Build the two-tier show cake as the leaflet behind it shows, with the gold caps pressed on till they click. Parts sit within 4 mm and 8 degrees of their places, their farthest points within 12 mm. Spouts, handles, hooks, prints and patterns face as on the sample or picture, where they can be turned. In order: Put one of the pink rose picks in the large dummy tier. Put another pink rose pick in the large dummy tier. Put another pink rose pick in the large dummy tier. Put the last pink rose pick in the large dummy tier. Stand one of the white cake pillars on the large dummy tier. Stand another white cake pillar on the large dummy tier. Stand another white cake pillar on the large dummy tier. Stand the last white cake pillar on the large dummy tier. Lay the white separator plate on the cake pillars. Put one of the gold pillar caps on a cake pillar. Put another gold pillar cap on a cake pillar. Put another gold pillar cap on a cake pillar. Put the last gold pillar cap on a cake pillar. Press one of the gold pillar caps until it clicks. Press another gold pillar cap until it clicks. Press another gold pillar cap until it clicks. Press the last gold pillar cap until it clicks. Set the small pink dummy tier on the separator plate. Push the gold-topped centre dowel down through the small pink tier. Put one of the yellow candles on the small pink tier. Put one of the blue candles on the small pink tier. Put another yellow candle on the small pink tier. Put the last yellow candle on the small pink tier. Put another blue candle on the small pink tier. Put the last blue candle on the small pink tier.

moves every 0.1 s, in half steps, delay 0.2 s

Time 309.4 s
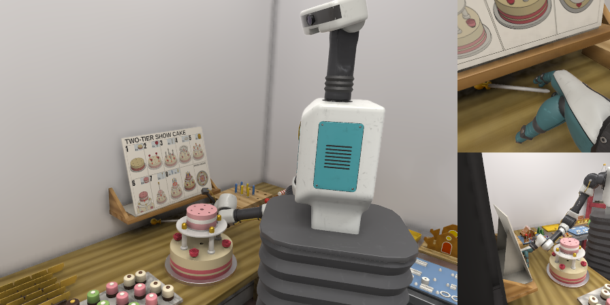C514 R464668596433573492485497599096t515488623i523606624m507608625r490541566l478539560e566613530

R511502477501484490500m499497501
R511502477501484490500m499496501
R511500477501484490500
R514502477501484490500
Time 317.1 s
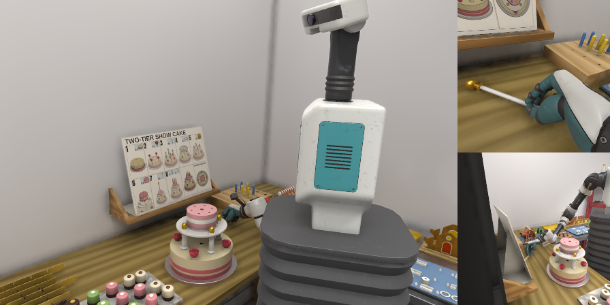C514 R500668596439579504487485598000t516540623i524550625m506558624r490542561l479540555e599606535

R558504490500506500500
R558504490500506500500
R555504490
R547504492499504498500
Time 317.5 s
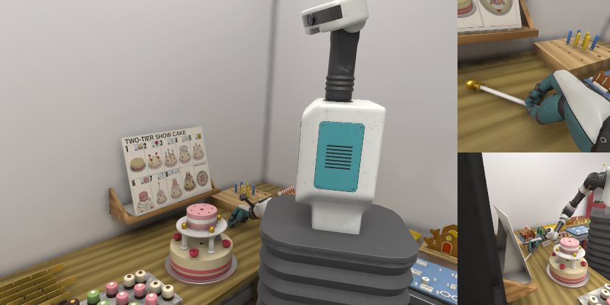C514 R511668595439579507491485598000t516540623i524550625m506558625r490542561l479540555e609599538

R534504493
R520504495
hold
hold
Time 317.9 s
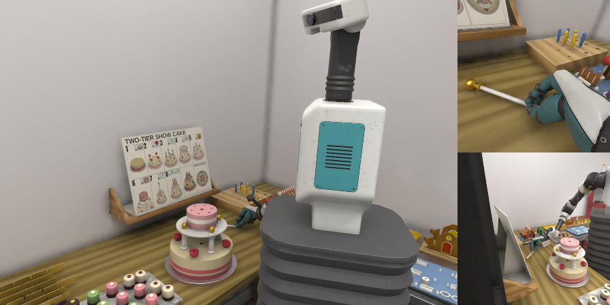C514 R517668595440579508493485599000t516540623i524550625m506558625r490542561l479540555e614595539

hold
R502504496t500501500i500498500
R502502496t500499500i500499500m500499500
Rt500498500i500502500m500502500
R498498497t500496500i500505500m500505500
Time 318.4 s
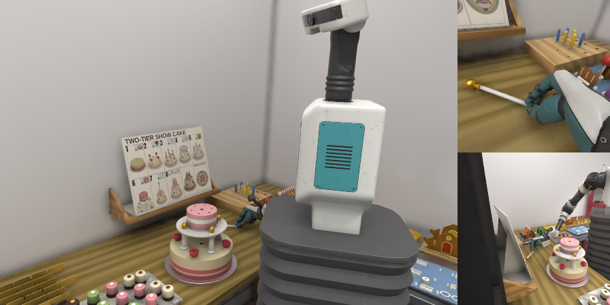C514 R517668595440579508493485599000t516539623i524550625m506558625r490542561l479540555e614595539

R483496496501502494500t500488500i501516499m500512500r500500501l500500501
R467492497502504487500t499488501i502522500m500513501r500500502l500500502
R454490498501508476500i500516500m500505501l500500503
R447490497501510467500i499506501r500500502l500500502
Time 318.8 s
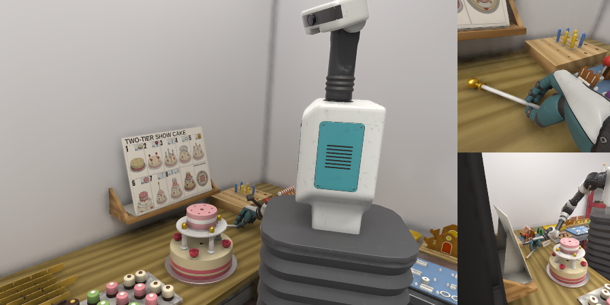C514 R516668595441581508493485599015t516532623i524559625m506566625r490541561l479540555e613596539

R440494497499510461500i499499500r500500502l500500502
R436496499497508457500r500500502
R439496500495504458500
R445496499493504458500i500499500r500499501l501500501
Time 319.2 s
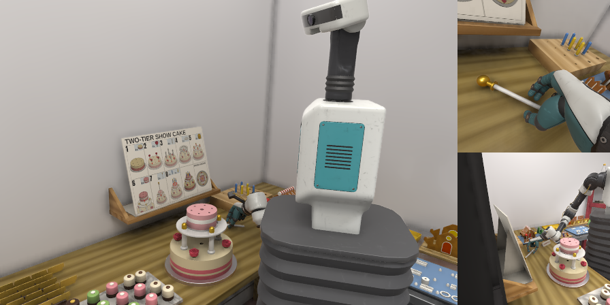C514 R506667595460591511496486599028t515526624i524569625m506569625r490541564l478540558e602605534

R457496496489502460500r500499501
R465494496489502460500
R475494497489500460500r500499501l500499501
R479496496489502460500
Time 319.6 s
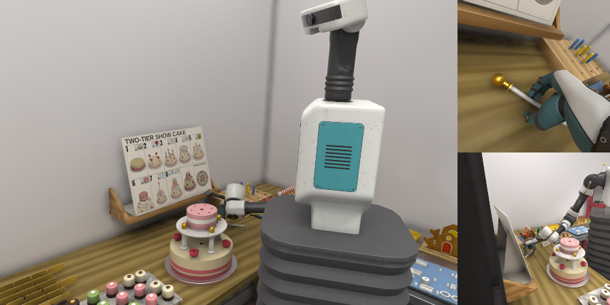C514 R497666595486599507496493600028t515526624i524568625m506569625r490541565l479540559e582613530

R482496497488502461500
R483498496489502462500
R479500496491502470500
R474502495495500480500
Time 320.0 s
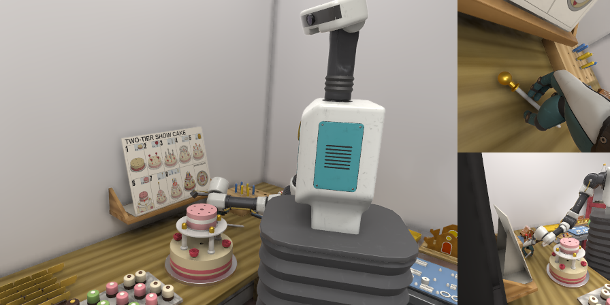C514 R494666595512599499496502600028t515526624i524568625m506569625r490540566l479539560e564613529

R479500496498500489500
hold
hold
hold
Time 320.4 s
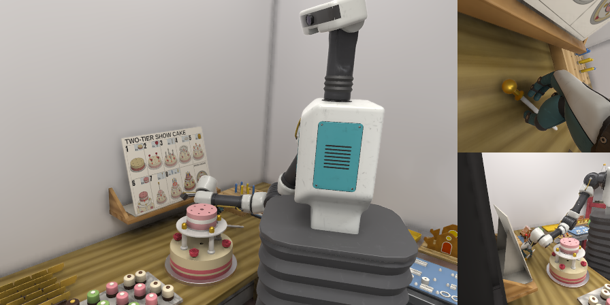C514 R490666594524597495497506600028t515526624i524568625m506569625r490540566l479539560e550611528

hold
hold
hold
hold
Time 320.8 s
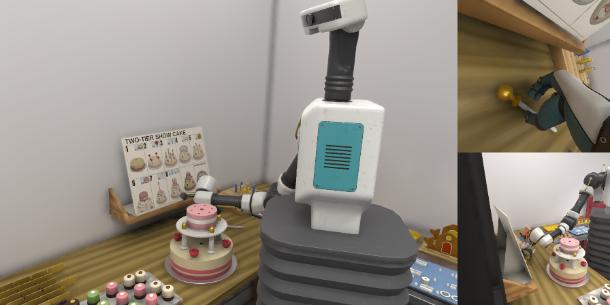C514 R490666594524597495497505600028t515526624i524568625m506569625r490540566l479539560e550611528

hold
hold
hold
R487506482t500502500i500497500m500496500
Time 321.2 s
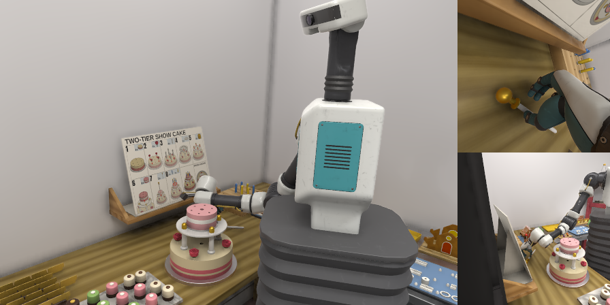C514 R490666594524597496497505600028t515526624i524568625m506569625r490540566l479539560e550611528

R472510470500498500500t500504500i500496500m500495500
R472512470i500496500m500494499
R488508484t500503500i500496500m500494499
R500506496t500503500i500496500m500495500
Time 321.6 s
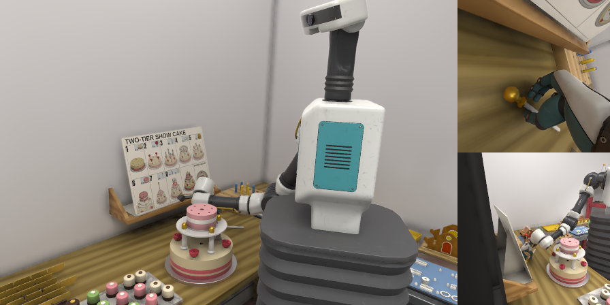C514 R486667591524597495496506600022t515528624i524565625m506565626r490540566l479539560e548611526

R503502498t500503500i500496500m500496500
Rt500503500i500496500m500496500
Rt500503500i500495500m500495500
Rt500503500i500495500
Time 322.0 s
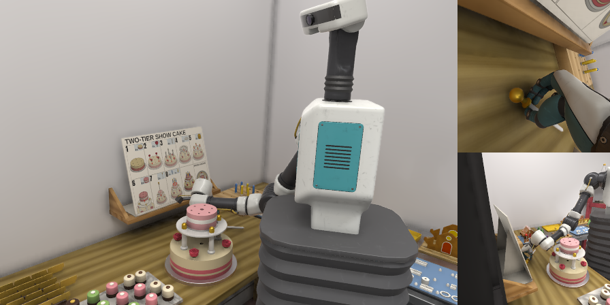C514 R486668591524597496496505600013t515532624i524561625m506558625r490540566l479539560e546611525

Rt500499500i499500500m500495500
Rt500501500i499499500m500499500
Rt501509497i499496498m500497498r500501499l500501499
Rt502518495i499492498m499495497r500500497l501500497
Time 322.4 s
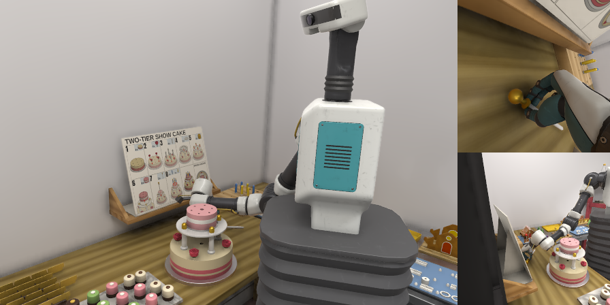C514 R486668591524597496496505600010t515531625i523559626m507554626r490540566l479539560e546611525

Rt502521493i499490497m499492496
Rm499491495r500500497l501501497
R502496496m499490495r500500497l501500497
R502488496r500500497
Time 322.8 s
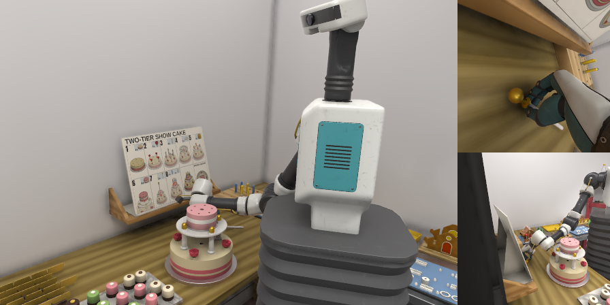C514 R486668591524597496496505600006t516535624i523556625m506555625r490540563l479539557e546611525

R504476495t501519493r500500497l500500498
R504466495r500500497l500500498
R506460494
R506458494r500501498l500501498
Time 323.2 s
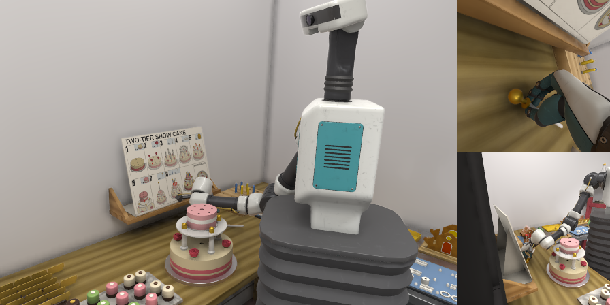C514 R486665591524597496496506600006t515534624i523555625m506555625r491540560l479539554e547611525

R504464495
R502478496
Rr499501499l500501499
hold
